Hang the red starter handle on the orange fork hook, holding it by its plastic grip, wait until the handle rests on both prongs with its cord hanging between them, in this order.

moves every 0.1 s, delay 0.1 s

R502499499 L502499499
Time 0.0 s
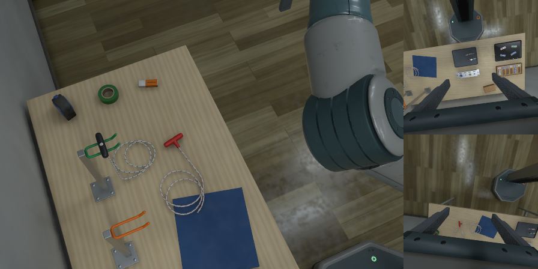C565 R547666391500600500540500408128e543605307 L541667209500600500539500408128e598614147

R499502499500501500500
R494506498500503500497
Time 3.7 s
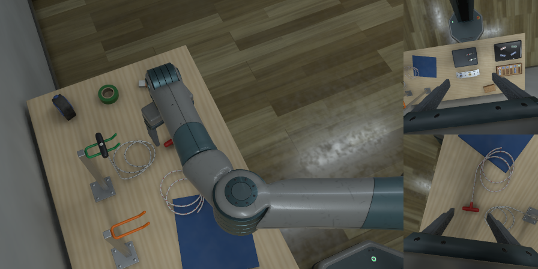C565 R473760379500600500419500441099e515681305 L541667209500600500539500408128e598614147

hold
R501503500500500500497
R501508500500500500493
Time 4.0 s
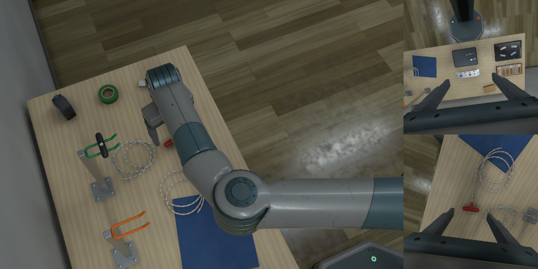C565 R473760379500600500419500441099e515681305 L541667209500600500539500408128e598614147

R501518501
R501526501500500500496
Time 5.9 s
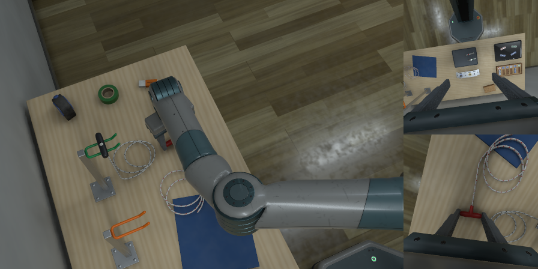C565 R473774379500600500419500442064e515690307 L541667209500600500539500408128e598614147

hold
hold
hold
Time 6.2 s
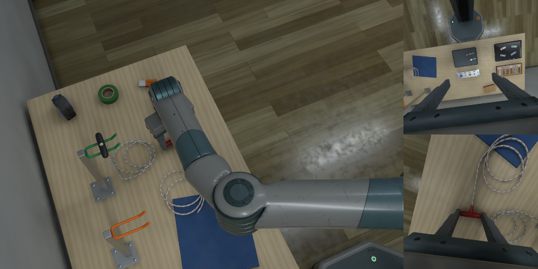C565 R473775379500600500419500441064e515690307 L541667209500600500539500408128e598614147

R501492499501499500500
R502484498503497501500
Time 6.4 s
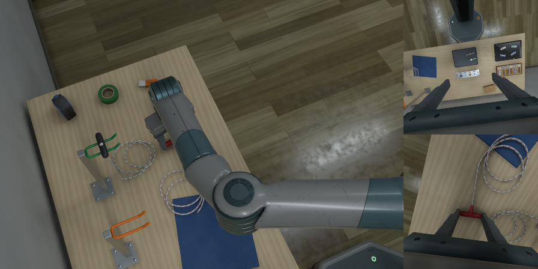C565 R473775379500600500419500441064e515690307 L541667209500600500539500408128e598614147

R502469494505494504500
R503456491507491506500
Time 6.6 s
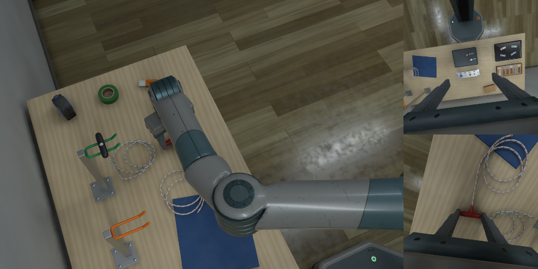C565 R473772379499600501420500440064e515689306 L541667209500600500539500408128e598614147

R505446485510487509500
R506443480512484510500
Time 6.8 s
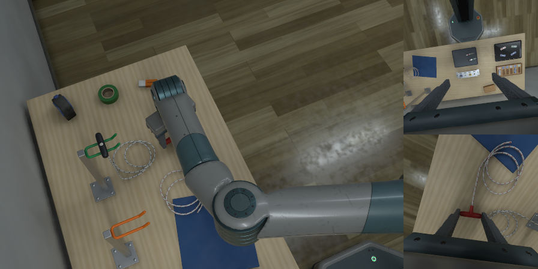C565 R473768378496600504422499437064e515686301 L541667209500600500539500408128e598614147

R507446475512482512500
R508451472512482512500
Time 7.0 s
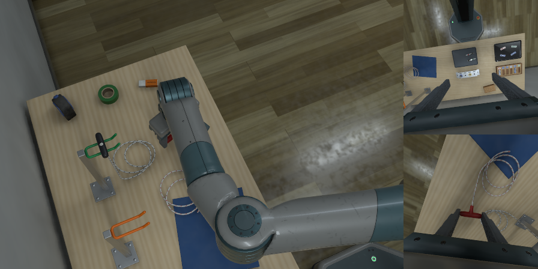C565 R474757374488599511429499429064e516680292 L541667209500600500539500408128e598614147

R509456470511481513500
R509460468511481514500
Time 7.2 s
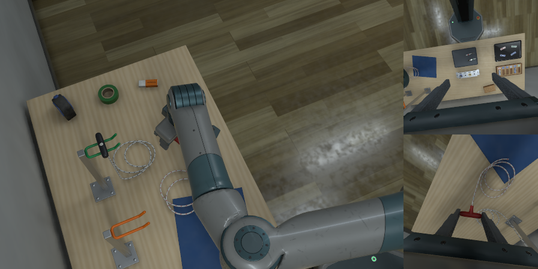C565 R475749370480597515437499422064e518676282 L541667209500600500539500408128e598614147

R509464467510481514500
R509466465509482515500
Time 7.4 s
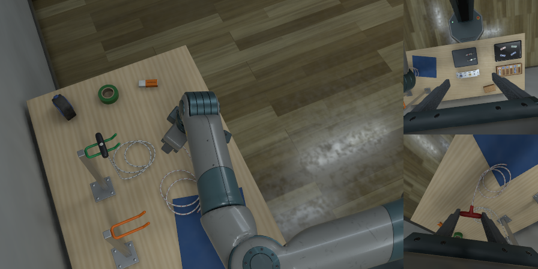C565 R476743365471594519446500416064e520673273 L541667209500600500539500408128e598614147

R509467464508482515500
R510468463507482516500
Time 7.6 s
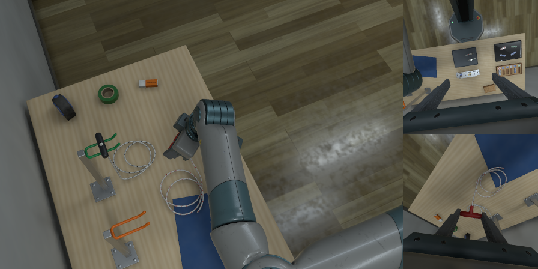C565 R477739360464591520452500412064e523671266 L541667209500600500539500408128e598614147

R510468462506481516500
R510468462505481517500
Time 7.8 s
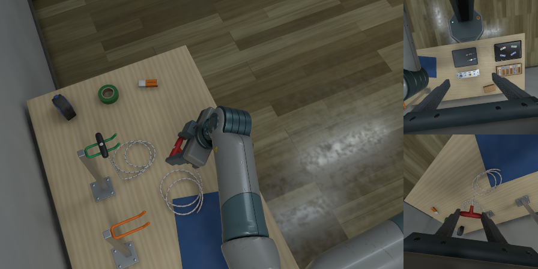C565 R479733353452585519464500407064e526669259 L541667209500600500539500408128e598614147

R510468461504481517500
R510468461503481518500
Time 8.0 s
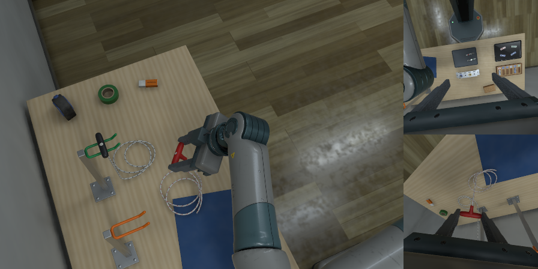C565 R480729349445581517471500404064e529668254 L541667209500600500539500408128e598614147

R509468461502481518500 L501499500
R509468460501481518500
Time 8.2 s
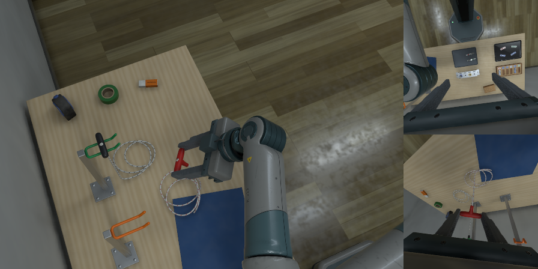C565 R481724342436575512481500402064e532667250 L541667209500600500539500408128e598614147

R507469460501481518500
R506470460500481518500e505490495
